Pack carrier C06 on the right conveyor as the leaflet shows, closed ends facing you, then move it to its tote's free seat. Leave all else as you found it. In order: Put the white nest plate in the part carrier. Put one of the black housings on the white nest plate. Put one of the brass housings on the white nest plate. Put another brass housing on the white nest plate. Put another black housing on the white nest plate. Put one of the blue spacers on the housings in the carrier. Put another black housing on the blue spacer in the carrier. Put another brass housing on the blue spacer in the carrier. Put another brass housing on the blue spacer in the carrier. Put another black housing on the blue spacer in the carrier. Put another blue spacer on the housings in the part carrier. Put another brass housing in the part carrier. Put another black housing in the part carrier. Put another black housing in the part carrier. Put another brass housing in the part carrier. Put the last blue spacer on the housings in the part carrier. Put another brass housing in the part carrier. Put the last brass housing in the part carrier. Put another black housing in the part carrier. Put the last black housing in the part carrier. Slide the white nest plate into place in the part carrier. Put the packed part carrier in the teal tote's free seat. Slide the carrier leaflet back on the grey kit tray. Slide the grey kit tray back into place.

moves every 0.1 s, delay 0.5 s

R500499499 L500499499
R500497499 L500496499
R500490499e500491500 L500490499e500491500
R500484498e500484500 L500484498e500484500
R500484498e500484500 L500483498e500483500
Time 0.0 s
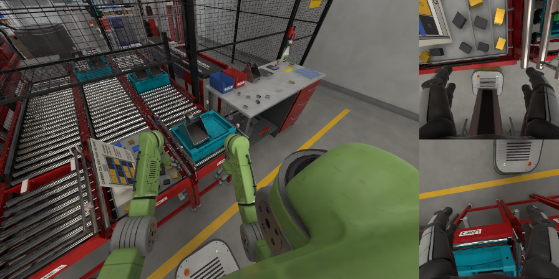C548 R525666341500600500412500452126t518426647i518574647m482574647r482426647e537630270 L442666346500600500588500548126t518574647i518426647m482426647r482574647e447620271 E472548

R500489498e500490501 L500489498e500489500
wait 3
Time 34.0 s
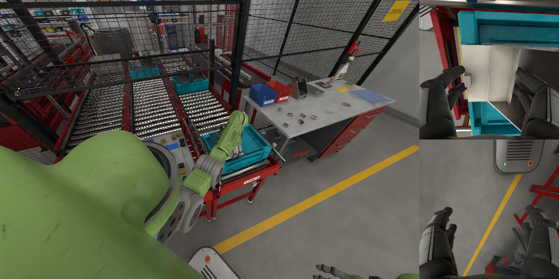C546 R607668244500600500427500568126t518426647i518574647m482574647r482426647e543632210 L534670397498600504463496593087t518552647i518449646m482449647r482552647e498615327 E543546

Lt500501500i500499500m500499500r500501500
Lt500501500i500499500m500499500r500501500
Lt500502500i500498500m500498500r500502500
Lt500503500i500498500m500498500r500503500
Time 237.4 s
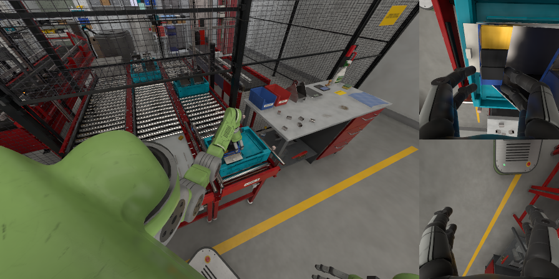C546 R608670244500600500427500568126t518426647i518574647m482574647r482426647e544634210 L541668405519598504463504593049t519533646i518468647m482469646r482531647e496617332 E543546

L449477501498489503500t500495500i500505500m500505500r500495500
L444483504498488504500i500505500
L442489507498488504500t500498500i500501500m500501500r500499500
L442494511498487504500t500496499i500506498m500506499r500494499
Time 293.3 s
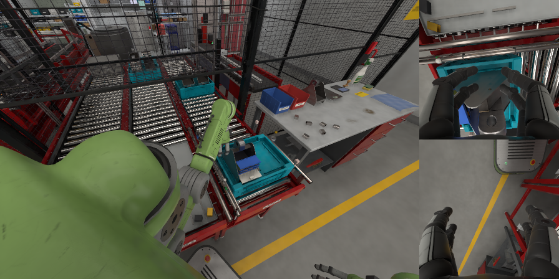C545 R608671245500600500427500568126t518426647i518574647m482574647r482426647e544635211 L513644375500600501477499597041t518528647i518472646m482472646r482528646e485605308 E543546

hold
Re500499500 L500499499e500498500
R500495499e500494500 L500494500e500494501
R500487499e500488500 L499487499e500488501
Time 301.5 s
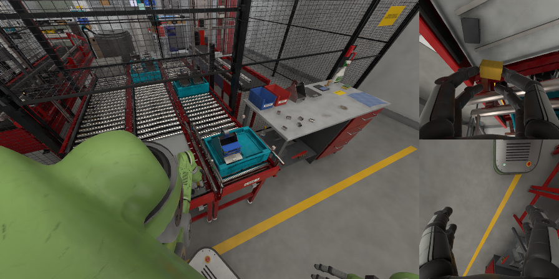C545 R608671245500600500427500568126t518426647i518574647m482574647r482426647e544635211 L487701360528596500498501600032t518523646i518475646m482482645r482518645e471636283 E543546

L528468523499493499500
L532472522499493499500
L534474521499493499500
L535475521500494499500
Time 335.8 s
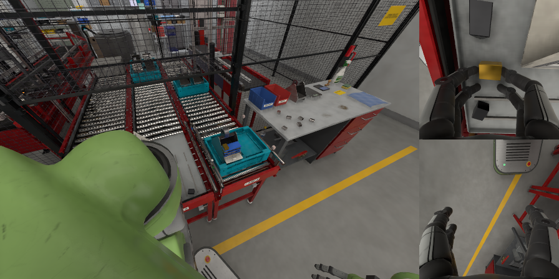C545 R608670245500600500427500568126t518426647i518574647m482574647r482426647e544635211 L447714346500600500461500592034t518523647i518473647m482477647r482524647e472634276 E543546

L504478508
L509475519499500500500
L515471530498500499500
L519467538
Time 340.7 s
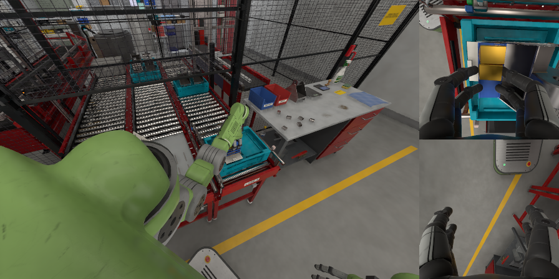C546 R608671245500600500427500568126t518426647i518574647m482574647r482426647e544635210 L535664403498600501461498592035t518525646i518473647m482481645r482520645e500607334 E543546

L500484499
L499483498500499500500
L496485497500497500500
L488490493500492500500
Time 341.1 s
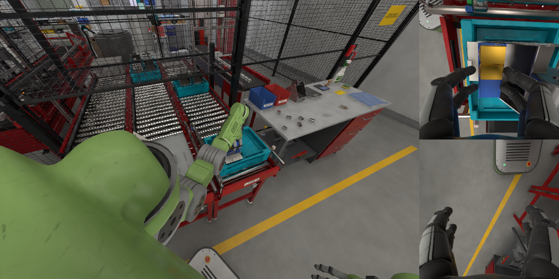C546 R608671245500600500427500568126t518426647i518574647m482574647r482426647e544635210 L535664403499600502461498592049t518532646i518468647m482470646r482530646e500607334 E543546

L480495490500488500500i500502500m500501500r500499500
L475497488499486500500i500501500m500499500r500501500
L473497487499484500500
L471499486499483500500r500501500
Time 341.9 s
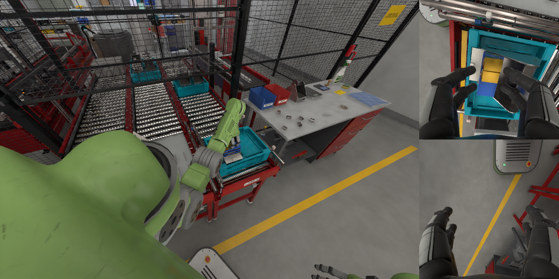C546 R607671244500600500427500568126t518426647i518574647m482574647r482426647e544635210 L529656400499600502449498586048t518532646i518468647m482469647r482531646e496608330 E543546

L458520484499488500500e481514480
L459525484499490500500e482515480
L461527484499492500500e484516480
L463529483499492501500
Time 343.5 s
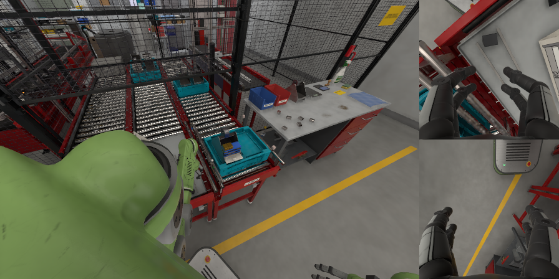C545 R608670245500600500427500568126t518426647i518574647m482574647r482426647e544635211 L473692365501600500402500518048t518532646i518469647m482468647r482532646e472636289 E543546

L499502499
hold
hold
hold
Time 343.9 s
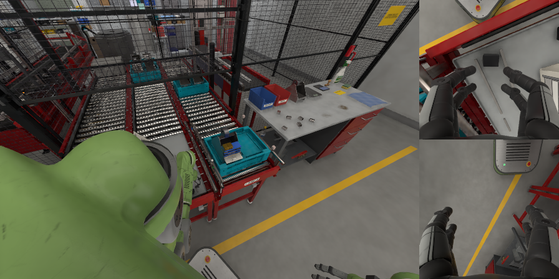C545 R608670245500600500427500568126t518426647i518574647m482574647r482426647e544635211 L471700356500600500400500502048t518532646i518469647m482468647r482532646e471639279 E543546

L499507499
L499515499500500501500
L499518500
L499518500
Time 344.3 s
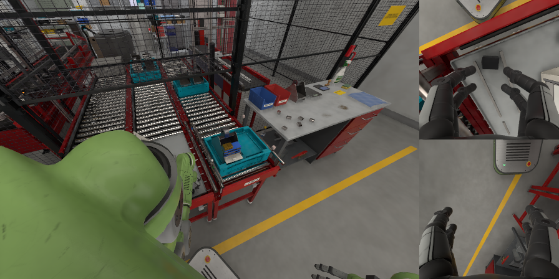C545 R608670245500600500427500568126t518426647i518574647m482574647r482426647e544635211 L471703355501600500400501501048t518532646i518469647m482468647r482532646e472639278 E543546

L499515499
L499509499
L500504499
hold
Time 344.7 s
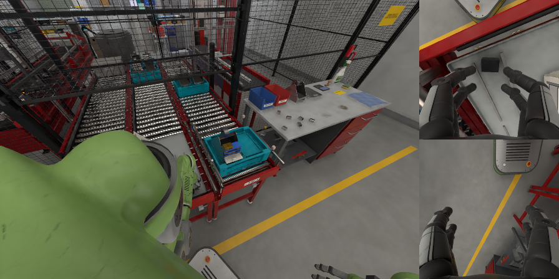C545 R608670245500600500427500568126t518426647i518574647m482574647r482426647e544635211 L470706355500600500400500501048t518532646i518469647m482468647r482532646e472640278 E543546

hold
Lt500498500i500503500m500503500r500498500
Lt500492500i500506500m500508500r500492500
Lt500489500m500511500r500489500
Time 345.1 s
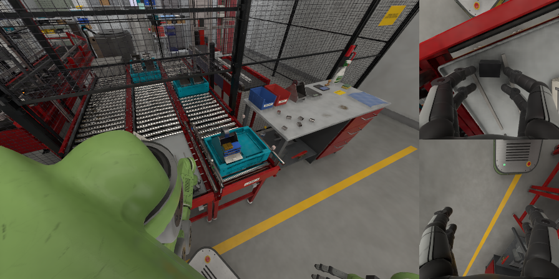C545 R608670245500600500427500568126t518426647i518574647m482574647r482426647e544635211 L470713355500600500400500501048t518532646i518469647m482468647r482532646e472641279 E543546

Lt500496500i500506500m500505500r500495500
Lt500501500i500501500m500505500r500495500
Lt500498499i500506498m500503499r500498499
L499498499t500493498i500508497m500506498r500495498
L499490499i500507498
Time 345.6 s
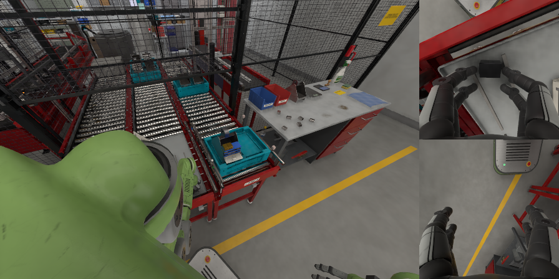C545 R608670245500600500427500568126t518426647i518574647m482574647r482426647e544635211 L470713355500600500400500501040t518528646i518472647m482472647r482528646e472641279 E543546

L500481500
L503476504500502500500i500506499m500502500r500498500
L506474510499505499500
L511469517499509499500i500507499
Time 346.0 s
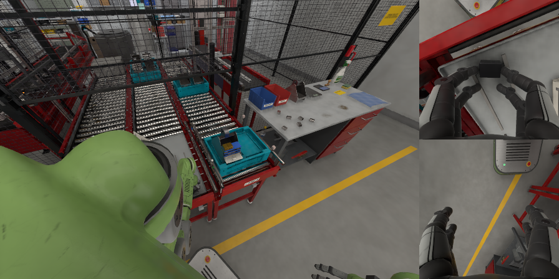C545 R608670245500600500427500568126t518426647i518574647m482574647r482426647e544635211 L470713355500600500400500501037t518527647i518474647m482478646r482522646e472641279 E543546

L515464524500512499500r500499500
L517463527500514499500
L518463527499514499500
L520463526499514499500
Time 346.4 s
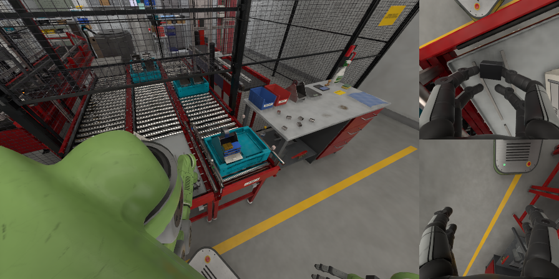C545 R608670245500600500427500568126t518426647i518574647m482574647r482426647e544635211 L471706356500600500400500502032t518523646i518475646m482482645r482519645e472640279 E543546

L522464525499514498500
L524465524499514498500
L527466523500514499500
L530468522500514499500
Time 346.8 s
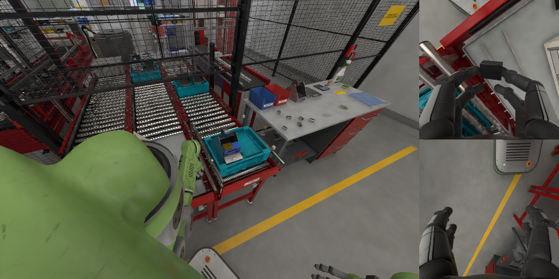C545 R608670245500600500427500568126t518426647i518574647m482574647r482426647e544635211 L478689367501600500402501522031t518523646i518476647m482483645r482518645e472636289 E543546

L532470521499515498500
Re500501500 L534472520499515498500e515473528
L536474520500514499500
L538477520500515499500
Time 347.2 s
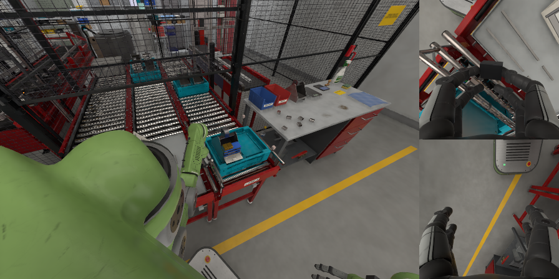C546 R608670245500600500427500568126t518426647i518574647m482574647r482426647e544635211 L487675377503600498408503540031t518523646i518476647m482483645r482518645e475628304 E543546

L540481519500516498500
L542485519500516498500
L543490518500516499500
L543496517500516499500
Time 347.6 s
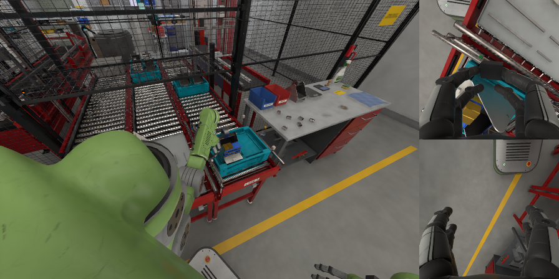C546 R608671245500600500427500568126t518426647i518574647m482574647r482426647e544635211 L501663387504600496420505559031t518523646i518476647m482483645r482518645e481617317 E543546

L541501516501515498500
L536503514501513498500
L529503511501511499500
L518504507501507499500
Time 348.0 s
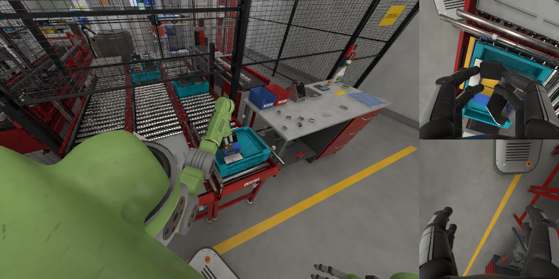C546 R608671245500600500427500568126t518426647i518574647m482574647r482426647e544636211 L522654397503600493439507579031t518523646i518476647m482483645r482518645e490607329 E543546

L509506503501504498500
L503504501
L500501500
hold
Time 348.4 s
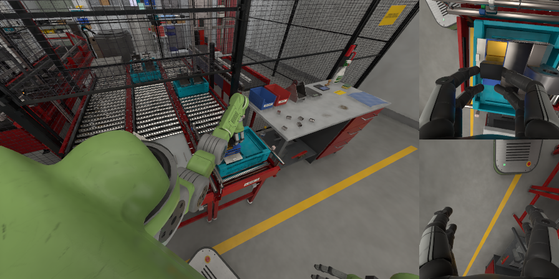C546 R607671244500600500427500568126t518426647i518574647m482574647r482426647e544635210 L539655404503600491457509590031t518523646i518476647m482483645r482518645e501599339 E543546

hold
hold
hold
hold
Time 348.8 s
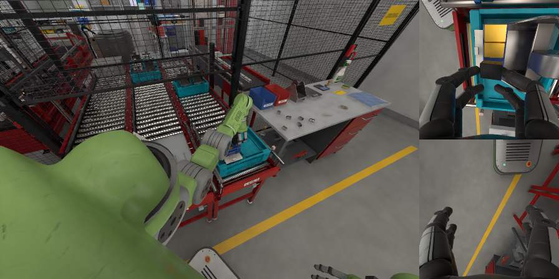C546 R607671244500600500427500568126t518426647i518574647m482574647r482426647e544635210 L543656406503600491463509592031t518523646i518476647m482483645r482518645e505596342 E543546

hold
L498498498
hold
L499499498500500501500
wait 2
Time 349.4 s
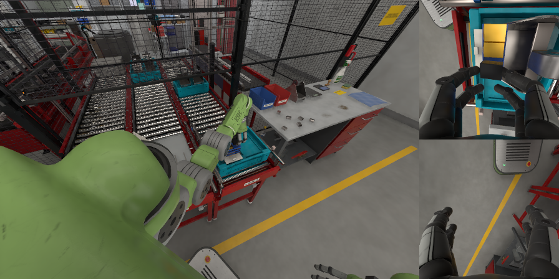C546 R607671244500600500427500568126t518426647i518574647m482574647r482426647e544635210 L543657406504600492463509592031t518523646i518476647m482483645r482518645e505597342 E543546

L500503499
L501507498500501501500
L501509498
L500510498
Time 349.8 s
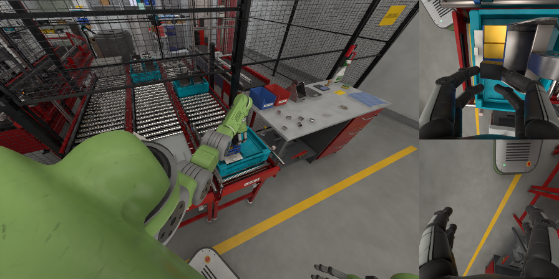C546 R607671244500600500427500568126t518426647i518574647m482574647r482426647e544635210 L543657406503600492463509592031t518523646i518476647m482483645r482518645e505597342 E543546

L499510498
L498508498501500500500
L497504498
L497501497
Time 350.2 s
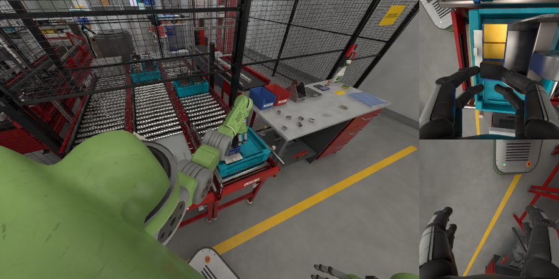C546 R607671244500600500427500568126t518426647i518574647m482574647r482426647e544635210 L543659406502600491463509593031t518523646i518476647m482483645r482518645e505597343 E543546

L498500498
Lt500498500i500505499
L499500499t500499500i500502500
Lt500501500i500499500m500499500r500501500
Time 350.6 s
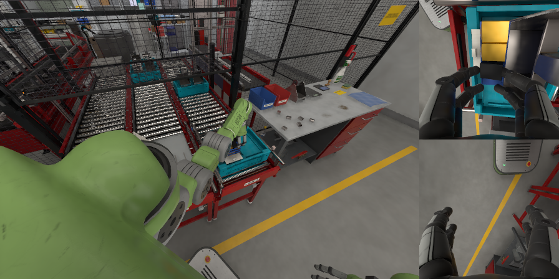C546 R607671244500600500427500568126t518426647i518574647m482574647r482426647e544635210 L543663405502600492463508593031t518523646i518476647m482483645r482518645e505599342 E543546

Lt500501500i500498500m500498500r500502500
Lt500502500i500498500m500497500r500503500
L500499498t500503500i500498500m500497500r500503500
Lt500507500i500495500m500492501r500508501
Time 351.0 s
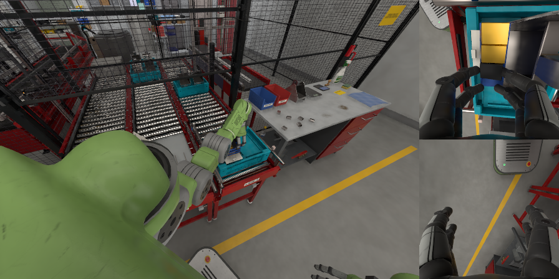C546 R607671244500600500427500568126t518426647i518574647m482574647r482426647e544635210 L542664405502600492463508593032t518523646i518476647m482483645r482518645e505600342 E543546

Lt500509500i500494500m500489501r500510501
Lt500506500m500490501r500510501
Lm500493501
L499497499t500499501i500499500r500504501
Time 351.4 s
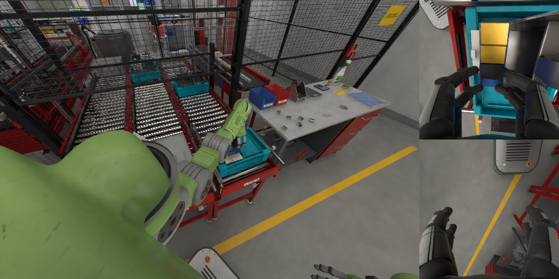C546 R607671244500600500427500568126t518426647i518574647m482574647r482426647e544635210 L542664405502600492463508593035t518525646i518474647m482481645r482520645e505600342 E543546

L499489499
L500480498m500499500
L498477495500499500500
L493478491499498500500
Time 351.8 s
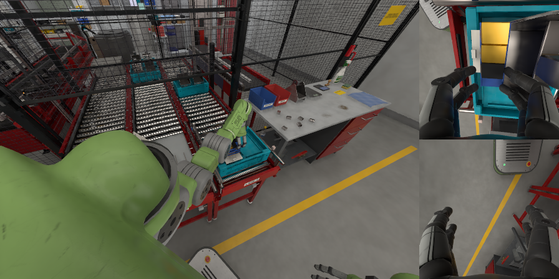C546 R607671244500600500427500568126t518426647i518574647m482574647r482426647e544635210 L542664405502600492463508593049t518533646i518468647m482471646r482529646e505600342 E543546

L480482486499495500500
L466488481499491499500
L453496479498488498500
L444501479497486499500
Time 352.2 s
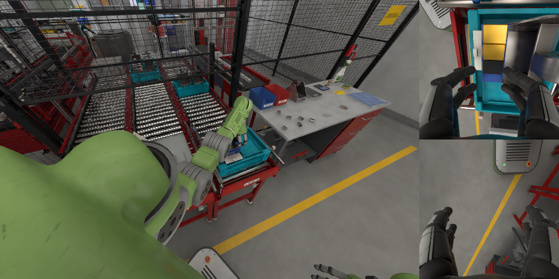C546 R607671244500600500427500568126t518426647i518574647m482574647r482426647e544635210 L542658405502600492463508593049t518532647i518468647m482469647r482532647e505598342 E543546

L441506479497485499500
L441508479498485499500
L441509479498484499500
L442510477498483499500
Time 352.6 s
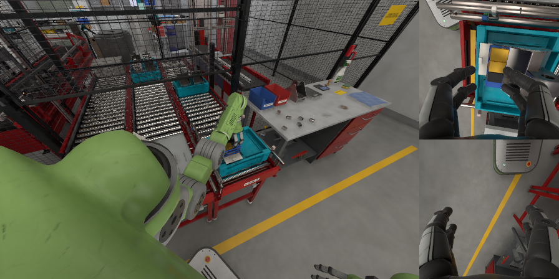C546 R607671244500600500427500568126t518426647i518574647m482574647r482426647e543635210 L532652399504600492454509588048t518532647i518468647m482468647r482532647e499601336 E543546

L444511474499481499500
L444511472499480499500
L446511470500478500500
L448512467501476501500
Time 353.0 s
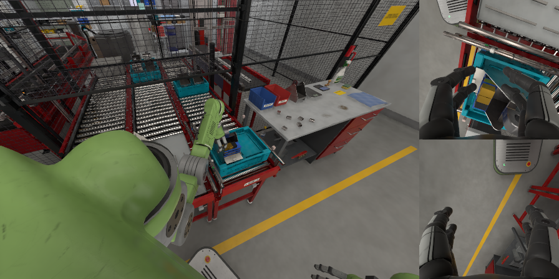C546 R608671245500600500427500568126t518426647i518574647m482574647r482426647e544635210 L507654390509599492435512575048t518532647i518468647m482468647r482532647e485610324 E543546

L450514464501476501500
L451517463501476502500
L453520464501476503500
L454522464501477504500
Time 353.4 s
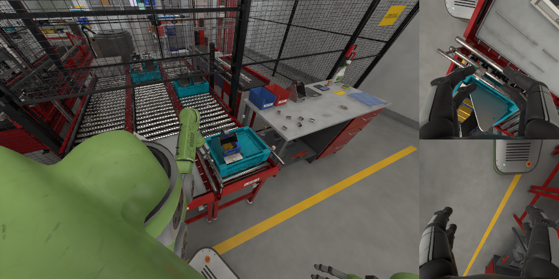C546 R608671245500600500427500568126t518426647i518574647m482574647r482426647e544635211 L482659379514599495417515553048t518532647i518468647m482468647r482532647e473617310 E543546

L455525465500479505500
L456529465500481505500
L458532467500482505500
L461535469500483505500
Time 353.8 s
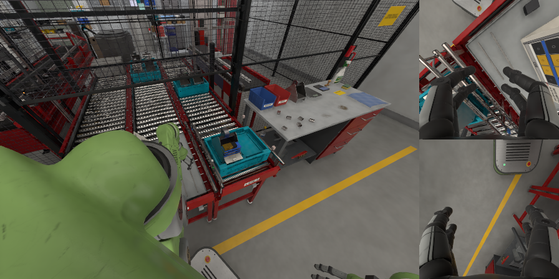C545 R608671245500600500427500568126t518426647i518574647m482574647r482426647e545636211 L461665365513599503403512520048t518532647i518468647m482468647r482532647e469625293 E543546

L467539474500486505500
L474541479500489505500
L483538486500493504500
L490532493500496502500
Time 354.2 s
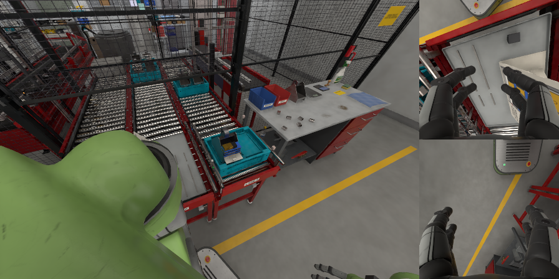C545 R608671245500600500427500568126t518426647i518574647m482574647r482426647e545636211 L441677350506600508401507489048t518532647i518468647m482468647r482532647e471633280 E543546

L495525496
L498517498
L500508499
L500502499
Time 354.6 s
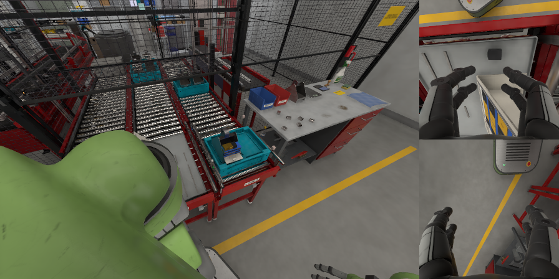C545 R608671245500600500427500568126t518426647i518574647m482574647r482426647e545636211 L429691340500600508404502472048t518532647i518468647m482468647r482532647e475638274 E543546

L500500499
hold
hold
hold
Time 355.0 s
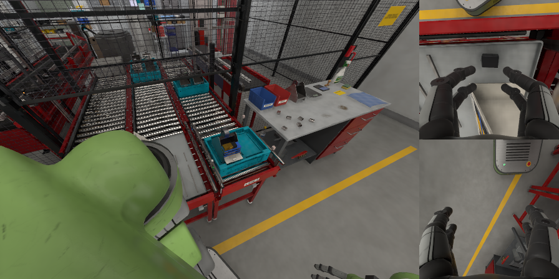C545 R608671245500600500427500568126t518426647i518574647m482574647r482426647e545636211 L426703338498600508405501469048t518532647i518468647m482468647r482532647e476641273 E543546

L500500500
hold
L500500500
L500500500
Le501485499
Le501485499
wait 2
L500507499
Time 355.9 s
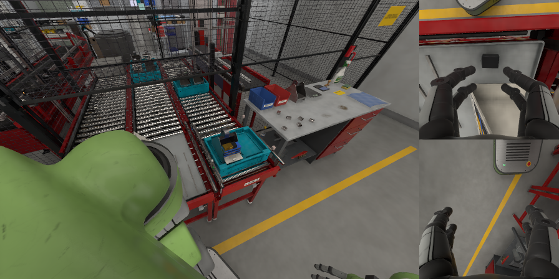C545 R608671245500600500427500568126t518426647i518574647m482574647r482426647e545636211 L427703339498600508405500469048t518532647i518468647m482468647r482532647e476641273 E543546

L499515498
L499519498
L500519499
L500515499
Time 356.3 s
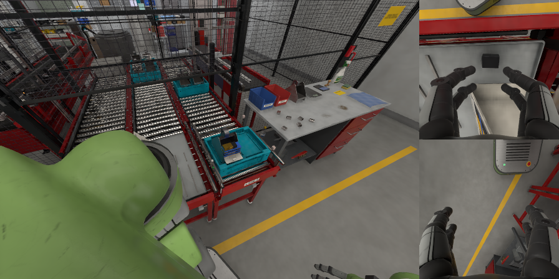C545 R608671245500600500427500568126t518426647i518574647m482574647r482426647e545636211 L427704339498600508405500469048t518532647i518468647m482468647r482532647e476640273 E543546

L500510499t500497500i500503500m500503500r500497500
Lt500491500i500509500m500508500r500492500
Lt500498500i500503500m500502500r500498500
Lt500495498i500508498m500508498r500492498
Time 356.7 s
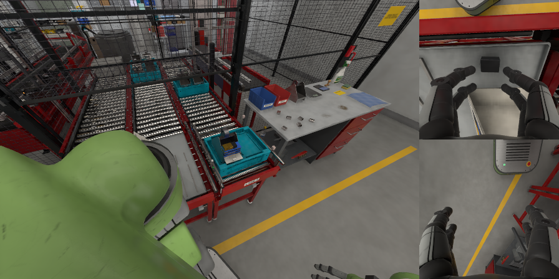C545 R608671245500600500427500568126t518426647i518574647m482574647r482426647e545636211 L426709338498600508405500469048t518532647i518468647m482468647r482532647e476641273 E543546

Lt500496500i500504500m500503500r500497500
Lt500495500i500505500m500504500r500496500
Lt500502501i500499501m500503501r500497501
Lt500499499i500504498m500502499r500498499
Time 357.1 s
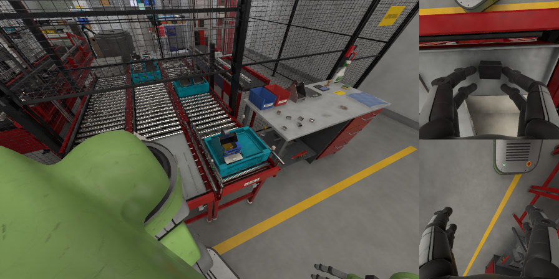C545 R608671245500600500427500568126t518426647i518574647m482574647r482426647e545636211 L426714338498600508405500469043t518529647i518470647m482471647r482530647e475642273 E543546

L500498499t500496498i500507497m500505498r500495498
L500487499t500493498i500509497m500506498r500494498
L500474500500501500500i500507499
L504462503500502500500
